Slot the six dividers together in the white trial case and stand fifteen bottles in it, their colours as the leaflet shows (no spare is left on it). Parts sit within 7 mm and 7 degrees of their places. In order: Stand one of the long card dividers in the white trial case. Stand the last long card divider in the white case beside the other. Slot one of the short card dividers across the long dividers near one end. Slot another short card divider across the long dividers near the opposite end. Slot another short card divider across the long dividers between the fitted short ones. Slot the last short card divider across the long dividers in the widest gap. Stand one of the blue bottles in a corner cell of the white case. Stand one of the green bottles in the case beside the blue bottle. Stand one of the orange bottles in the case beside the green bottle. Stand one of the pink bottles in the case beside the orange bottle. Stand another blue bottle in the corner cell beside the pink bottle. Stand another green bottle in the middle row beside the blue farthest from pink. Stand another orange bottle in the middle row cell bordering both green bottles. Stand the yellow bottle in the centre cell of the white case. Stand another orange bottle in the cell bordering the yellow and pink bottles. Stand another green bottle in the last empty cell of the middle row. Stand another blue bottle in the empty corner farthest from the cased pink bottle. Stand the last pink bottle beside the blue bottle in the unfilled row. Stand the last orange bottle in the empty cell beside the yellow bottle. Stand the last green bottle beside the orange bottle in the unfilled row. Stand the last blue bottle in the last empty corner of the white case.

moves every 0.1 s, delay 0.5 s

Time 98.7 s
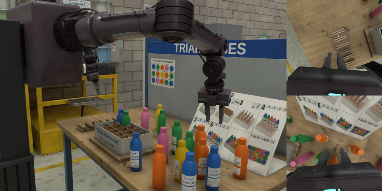C510 R570566483512597523588500452038e516480411 L433566629521598503514500401018e351477604

R499509499
R497502499499500500500
hold
R499499500
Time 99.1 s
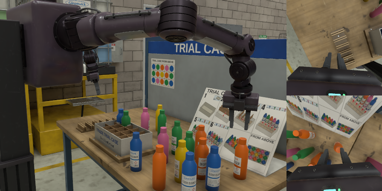C510 R587568469509598520590501456038e519480416 L433566629521598503514500401018e351477604

R499500500
R498508500
R497516499
R497518499
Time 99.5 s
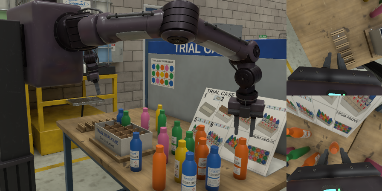C510 R589572467509598519590500457038e520480418 L433566629521598503514500401018e350477604

R498515500501500499500
R499508500
hold
hold
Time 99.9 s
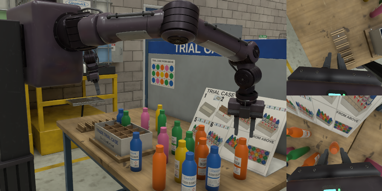C510 R589574467509598518590500457038e521481419 L433566629521598503514500401018e350477604

R498498500500500500483
hold
hold
hold
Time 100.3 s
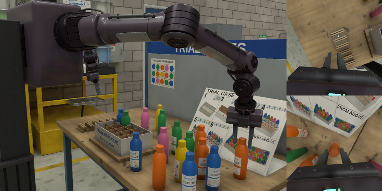C510 R588581467509598519590500457038e521483419 L433566629520598503514500401018e350477604

hold
hold
R499497500500500500494
R499484500500498500500
R497468501500496500500
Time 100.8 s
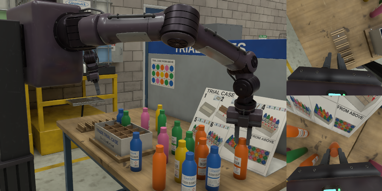C510 R588580467509598519590500457025e521483419 L433566629520598503514500401018e350477604

R492456504500494500500
R486450509500493499500
R478452516500492499500
R471459522500491500500
R464468527500491501500e498492498
R461476530500491501500e499492500
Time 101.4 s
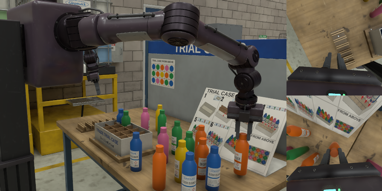C510 R588572467508598519592500460025e520480417 L433566629520598503514500401018e350477604

R459481532500492500500e500494501
R457484532500493500500e502494505
R456485532500492500500
R457487533501492500500
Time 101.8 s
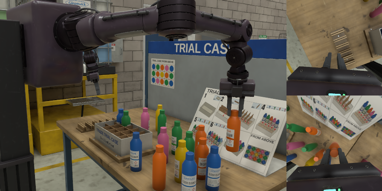C510 R579554474507598520596499471025e518477413 L432566629521598503514500401018e350477604

R457488533501492501500
R457490533500492501500
R457492533500493500500e507482521
R456494532500493500500e506479524
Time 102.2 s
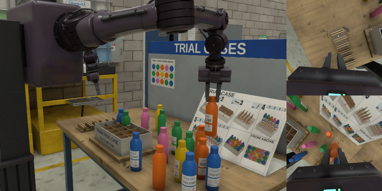C510 R562545488504598520599499483025e517475413 L433566629520598503514500401018e351477604

R457494532500492500500e507483527
R457496532500492500500e508487531
R457498532501492501500e507489533
R457500532501492501500e505488537
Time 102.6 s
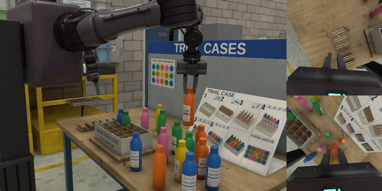C510 R543540502501598521600500495025e519472418 L433566629520598503514500401018e351477604

R457502533500493500500
R457503532500493500500
R457503532501492500500
R457504532501492500500
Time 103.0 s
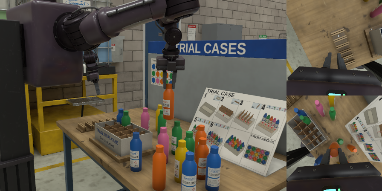C510 R524539517499598520600499507025e522464429 L432566629521598503514500401018e351477604

R460508530500492500500
R465512526500493500500e493499543
R479515514501495500500
R493515503501497500500
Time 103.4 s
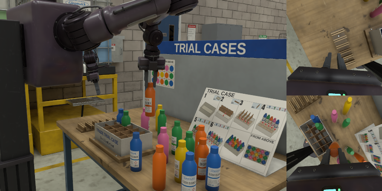C510 R504540532496598520598500518025e524460447 L432567629521598503514500401018e351477604

R500509498
hold
hold
R500499498500499500500
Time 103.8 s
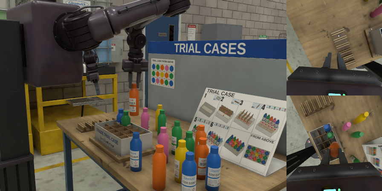C510 R487544546494598519595500530025e522458467 L432567629521598503514500401018e350477604

hold
hold
R501508498
R502517498
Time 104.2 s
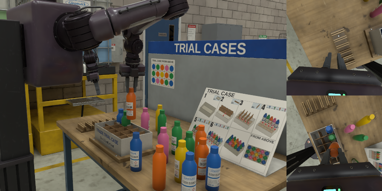C510 R485549547493598520595500533025e522460470 L433566629521598503514500401018e351477604

R501519498
R500516499
R499512498500501500500
R499509498
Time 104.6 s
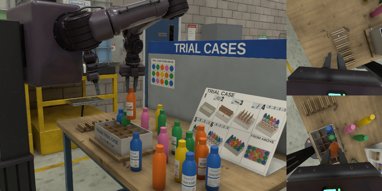C510 R485549547493598520594500533025e522460470 L432567629521598503514500401018e350477604

R500508498
R500507498
R500504498
hold
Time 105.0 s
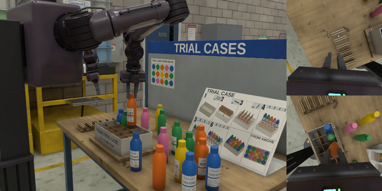C510 R485557547493598520594500533025e523465471 L432567629521598503514500401018e350477604

hold
hold
R500512498
R500527498
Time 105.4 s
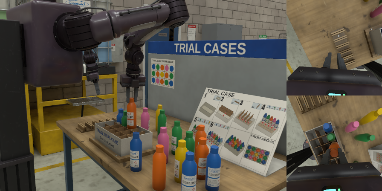C510 R485561547493598520595500533025e523467472 L432567629521598503514500401018e350477604

R500534499
R500533499e500516509
R500524498e498511509
R500514498500500500513
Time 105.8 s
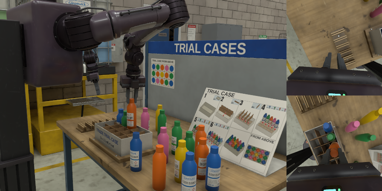C510 R485564547493598520595500532025e523468473 L432567629521598503514500401018e350477604

R499505498
R499500498
hold
hold
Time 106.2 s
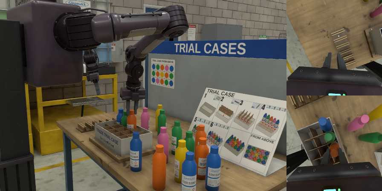C510 R485577547493598519595500533025e523474476 L432567629521598503514500401018e350477604

hold
R500498499
R500488498
R501477500
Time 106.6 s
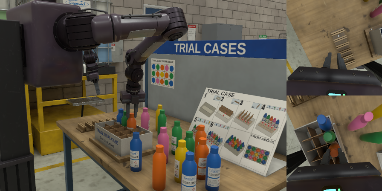C510 R485579547493598520595500533025e523476477 L432567629521598503514500401018e350477604

R506473511
R513475523
R518484532
R520492538500499500500
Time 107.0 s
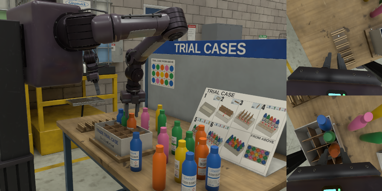C510 R485579547493598519595500533038e523476477 L432567629521598503514500401018e350477604

R521495540
R521496538
R519502533
R516509527
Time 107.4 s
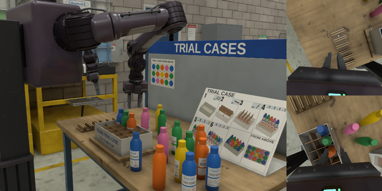C510 R489568555493598520595500532038e522471477 L432566629521598503514500401018e350477604

R509513515
R503512504
R501507498
hold
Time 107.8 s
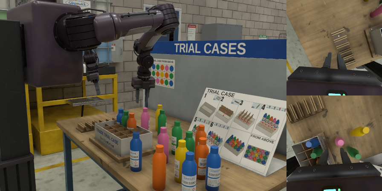C510 R498566573493598519594500533038e517471488 L432567629521598503514500401018e350477604

hold
hold
R499509498
R500518497
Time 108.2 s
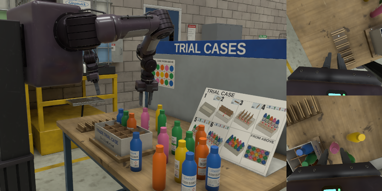C510 R502572579493598519594500533038e513475495 L432567629521598503514500401018e350477604

R500519497
R500514498
R499508499
hold
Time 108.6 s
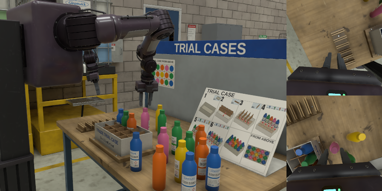C510 R502572579493598520594500533038e513476495 L432567629521598503514500401018e350477604

R500499498
R500499498501500500483
R500499498
hold
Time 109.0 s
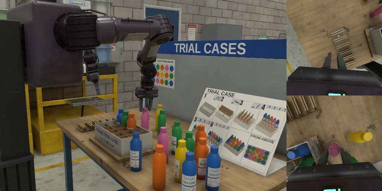C510 R502580578493598519594500533038e513480496 L432567629521598503514500401018e350477604

hold
hold
hold
R500497498
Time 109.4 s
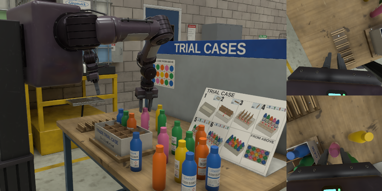C510 R502580578493598520594500533038e513480496 L432567629521598503514500401018e350477604

R501485496500500500495
R503472493
R508467479e509477482
R512469465
R511470458
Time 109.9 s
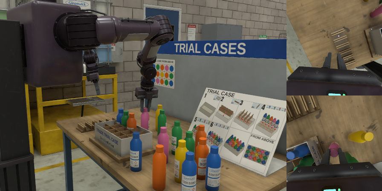C510 R502580578493598520594500533025e513480496 L432567629521598503514500401018e350477604

R506470456
R498469457
R490470459
R482470461
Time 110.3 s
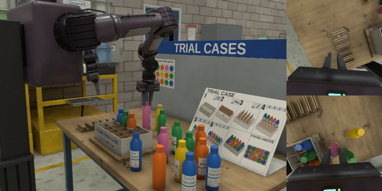C510 R505568570493598520594500533025e518471486 L432567629521598503514500401018e350477604

R476471464
R472478468
R472487473
R482500484
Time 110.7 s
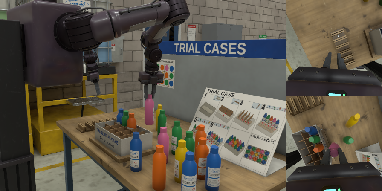C510 R506556554493598520594500533025e523465472 L433566629521598503514500401018e350477604

R493510494e500502504
R499509499
R500503499
hold
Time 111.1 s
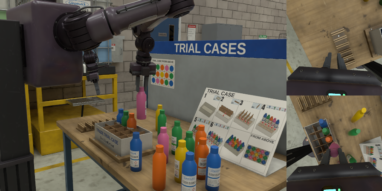C510 R495546539493598520594499533025e524460457 L432567629521598503514500401018e350477604

hold
hold
hold
R501508499
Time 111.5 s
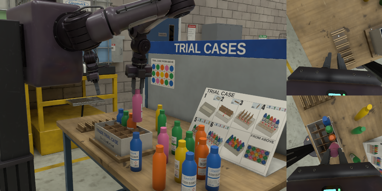C510 R492549537493598520594500533025e524460456 L432567629521598503514500401018e351477604

R501517499
R501519498
R501516498
R500512498
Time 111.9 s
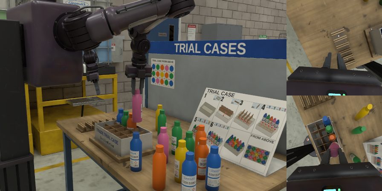C510 R492549536493598520594500533025e524461456 L432567629521598503514500401018e350477604

R499509498
R499508498
R500508498
hold
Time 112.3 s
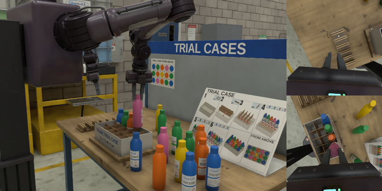C510 R493556537493598520594500533025e525464457 L432567629521598503514500401018e350477604

R500500498
hold
hold
R500513499
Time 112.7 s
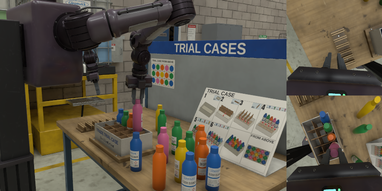C510 R492560536493598520594500533025e525466459 L432567629521598503514500401018e350477604

R500527499
R500534498e500515514
R500533498
R500525498500500500500
R499515498500500500513
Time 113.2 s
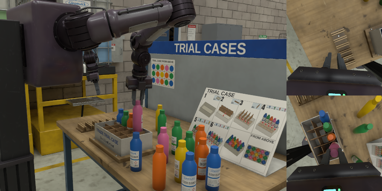C510 R493561536493598520594500533025e526467459 L432567629521598503514500401018e350477604

hold
R500500498
R500499499
hold
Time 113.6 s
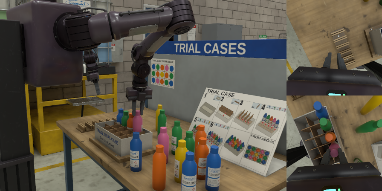C510 R493575536493598520594500533025e526473463 L432567629521598503514500401018e350477604

hold
R500498498
R500489498
R500477499
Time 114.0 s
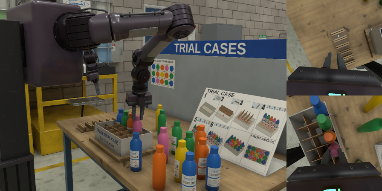C510 R493579536493598520594500534026e526476464 L432567629521598503514500401018e350477604

R499469498
R500466498
R500473499
R500483499
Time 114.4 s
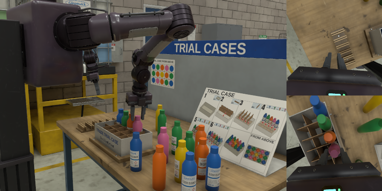C510 R493579536493598520594500533038e526475464 L432567629521598503514500401018e350477604

R500492498
hold
hold
hold
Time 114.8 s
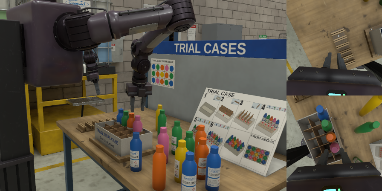C510 R493567536493598520594500533038e526470460 L432567629521598503514500401018e350477604

B496502496
B486506483
B472513465
B461519451
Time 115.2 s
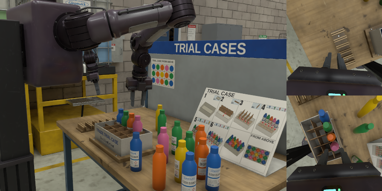C510 R493562536493598520594500533038e526467459 L432567629521598503514500401018e351477604

B454523443
B452523442
B456521446
B465517457
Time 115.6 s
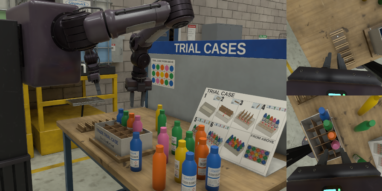C510 R491563532493598519595501530038e523467456 L434567627520598502510500401018e350477604

B479511473
B493504490
R503501500
hold
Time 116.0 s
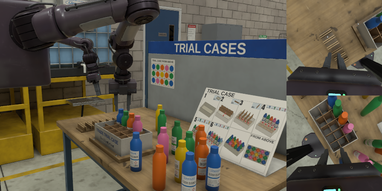C510 R475562509498598521599500513038e496467430 L435566612521598499493500400018e350477606

hold
hold
hold
hold
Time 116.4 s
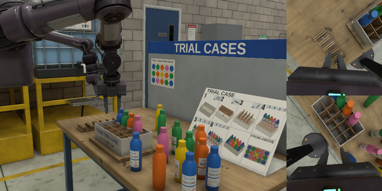C510 R469562503499598521600500506038e480468419 L436567608521598497486500401018e352477607

hold
hold
hold
R508500489501500500500
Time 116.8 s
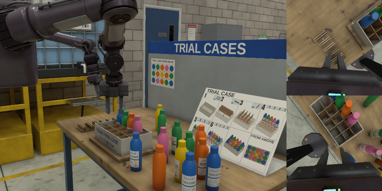C510 R470562503499598521600500506038e481467419 L437567608521598497486500401018e352477607

R518499478502500500500
R526500469503500500500
R532501464504500500500
R534501462504500500500
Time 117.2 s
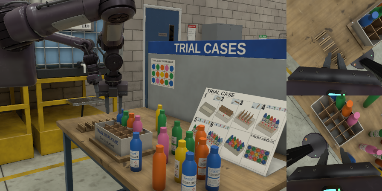C510 R470562503499598521600500506038e480468419 L437567608521598497486500401018e351477607

R534501463504500500500
R534501464504500500500e484505471
R533500464504499500500
R533500464503499500500
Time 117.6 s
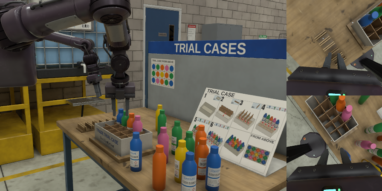C510 R479563493499597524600500506038e478469409 L437567608521598497486500401018e351477607

R533501463503500500500
R534501463504500500500
R534501464504500500500
R533501464503500500500
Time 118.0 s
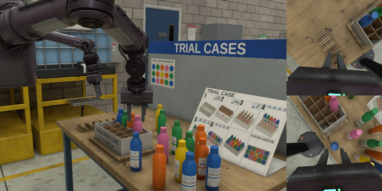C510 R495563477498595530600500507038e470473391 L437567608521598497486500401018e351477607

R533500464503500500500
R533500464503500500500
R533501465504500500500
R530506467504500500500
